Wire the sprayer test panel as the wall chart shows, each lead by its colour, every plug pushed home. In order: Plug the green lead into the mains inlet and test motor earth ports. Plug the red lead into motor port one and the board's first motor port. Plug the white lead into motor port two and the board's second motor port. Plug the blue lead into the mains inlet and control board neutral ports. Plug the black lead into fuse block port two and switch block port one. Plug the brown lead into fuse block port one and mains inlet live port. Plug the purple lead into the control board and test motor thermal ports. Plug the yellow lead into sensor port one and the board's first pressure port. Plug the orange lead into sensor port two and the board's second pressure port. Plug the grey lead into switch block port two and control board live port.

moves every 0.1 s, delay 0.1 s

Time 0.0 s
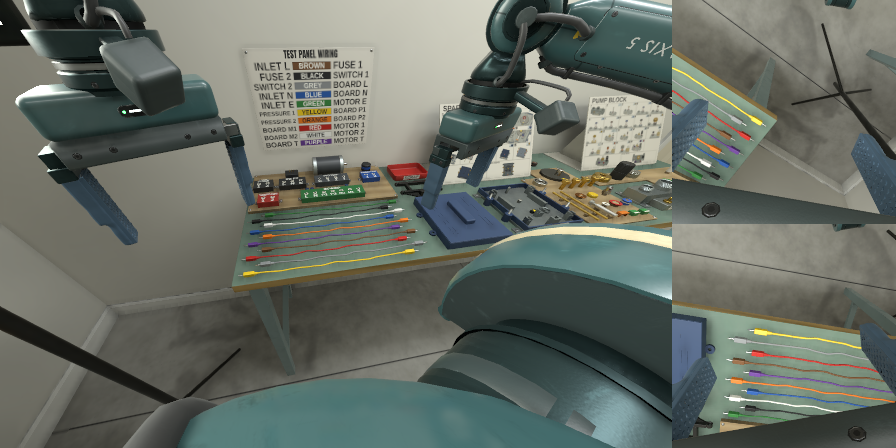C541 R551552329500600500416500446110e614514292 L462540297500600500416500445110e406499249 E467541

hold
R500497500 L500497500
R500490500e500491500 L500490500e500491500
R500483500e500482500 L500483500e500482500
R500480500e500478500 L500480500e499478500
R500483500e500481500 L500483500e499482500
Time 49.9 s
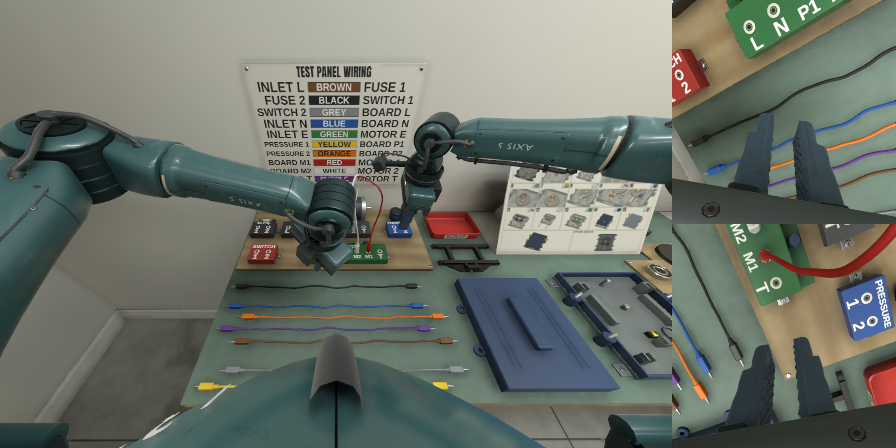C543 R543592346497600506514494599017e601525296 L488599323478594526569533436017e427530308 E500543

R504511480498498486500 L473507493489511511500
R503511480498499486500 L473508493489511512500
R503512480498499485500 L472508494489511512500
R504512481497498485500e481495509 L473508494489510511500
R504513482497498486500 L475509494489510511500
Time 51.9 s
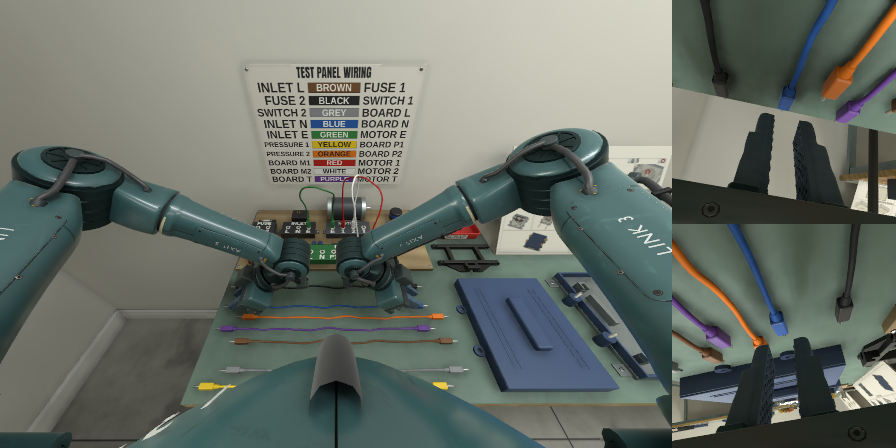C543 R548620314570571499502500600017e569536310 L443620313429571500500500400017e420539307 E500543

R509510499500499500500 L492511500
R508512500 L492513500
R504512500 L495511501
R502510500 L498509500
R501507500 L500507500
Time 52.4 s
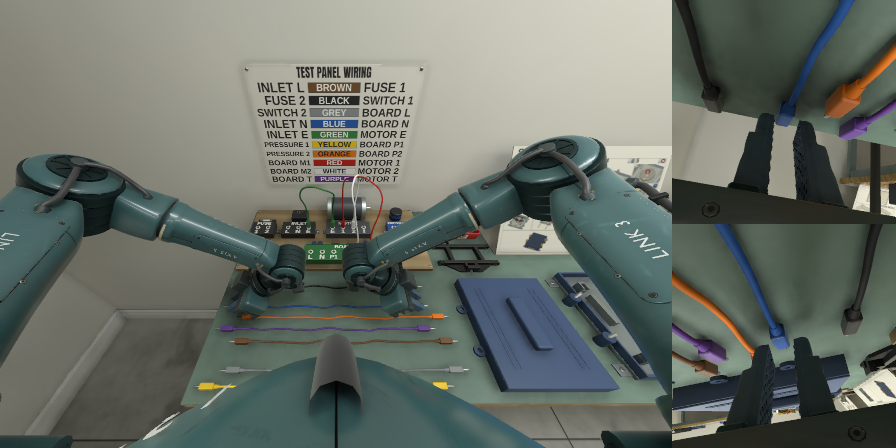C543 R551625314570571499501500600017e570538310 L441625313429571500500500400017e419542306 E500543

R500503500
hold
R500500500500500500483 L500500500500500500483
hold
hold
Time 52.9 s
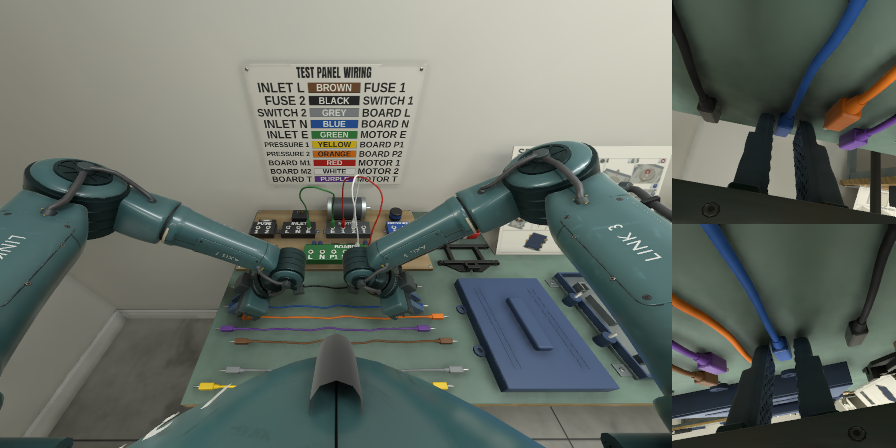C543 R552627314571571499501500600014e570539310 L440626313429571500500500400013e419543307 E500543

hold
R499498500 L500498501
R497487500500501501500 L501488503500499499500
R494475500501502502500 L501475508501499497500
R488466500504504507500 L503466516503497492500
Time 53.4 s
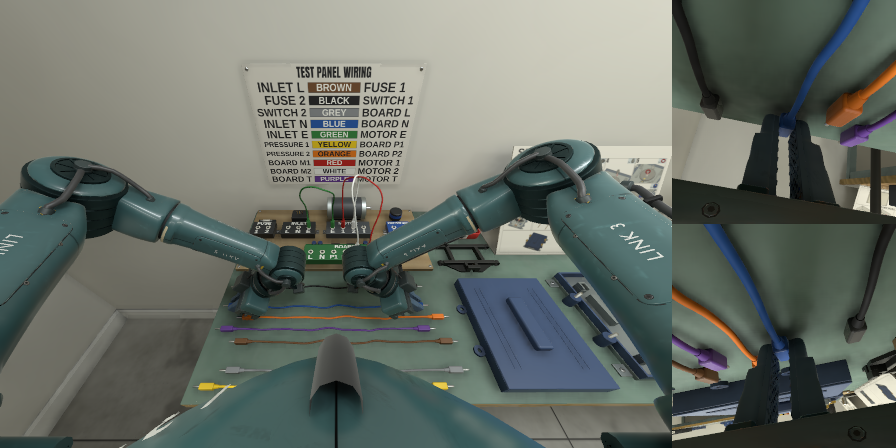C543 R551625314570571499501500600010e570538310 L441624313429571500501500400010e419542306 E500543

R481464499506506511500 L504465523505495488500
R480468500508508514500 L505470525506494486500
R483476501508509514500 L505477522506493485500
R485480502508509515500e517483493 L505482521507493484500e479487486
R484481503508509515500 L506484521507494484500
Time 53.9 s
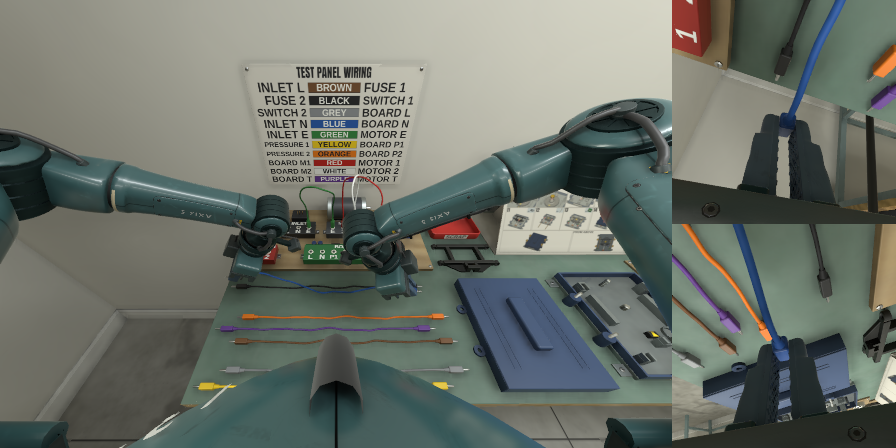C543 R543608314555584501514489598010e578526307 L443608324446584501511508401010e408531301 E500543

R483482504508508515500 L507485521507494485500
R482484505508508515500 L508487521506493485500
R482486506508508515500 L508489522507493484500
R481487507509509515500 L509491522507494484500
R480488508509509515500 L510492521507494485500
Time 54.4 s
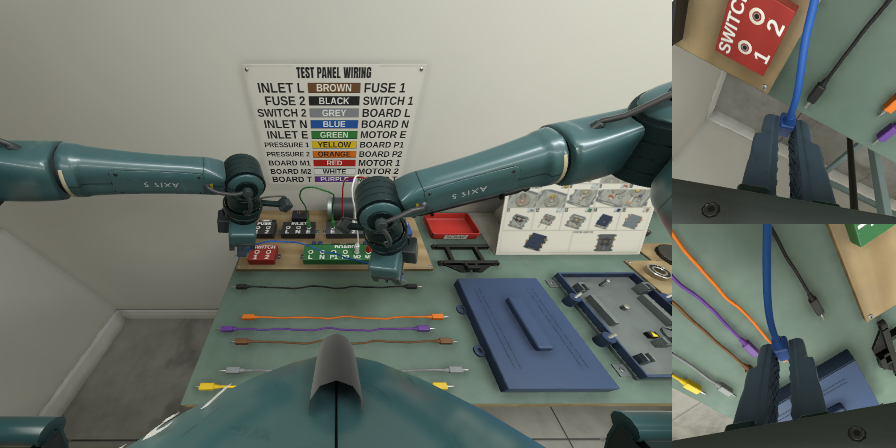C543 R534599316530595508533481592010e586521303 L447601335472596507526515405010e399528295 E500543

R480490508508508515500 L511494520507494485500
R481491509508508515500 L511496520507494484500
R481493510508508515500 L512498520506494484500
R480495511508508515500 L512500520506493485500
R480496511508508515500 L512501519507493485500
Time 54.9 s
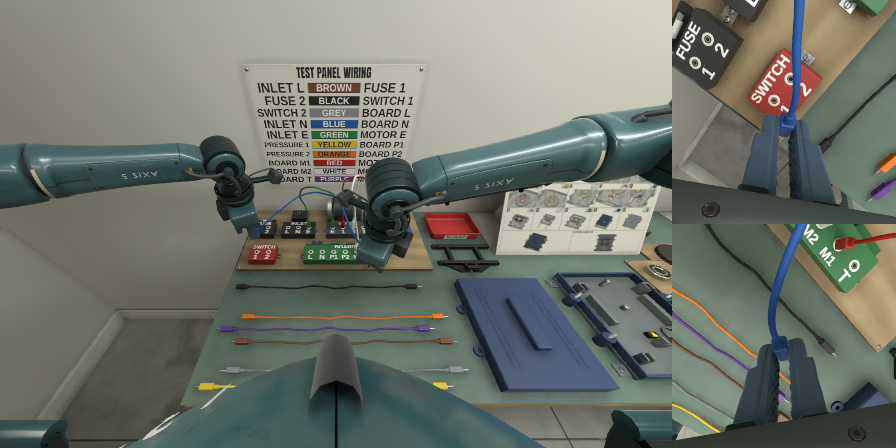C543 R523593321506598521553479582010e592521301 L453598346499599517541516410010e394531292 E500543

R481497511509508515500 L512502519507494484500
R482498511509509515500e505505499 L512503518507494484500
R482500512508508515500 L512504517507494484500
R482501512508508515500 L512506517507494485500
R482502511508508515500 L512507517507493484500
